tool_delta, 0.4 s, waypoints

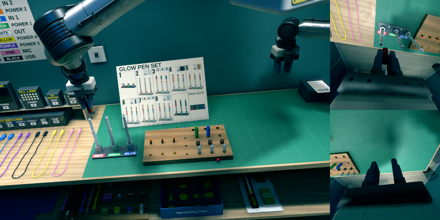R 447 521 1004, 0 100 0, 100 0 9, 32. L -350 514 842, 1 100 0, 100 -1 0, 15. Base. Camera 770, -5 56 83, 100 9 0

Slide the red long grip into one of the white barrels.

R500501500 L500488519501500500494 B500500500
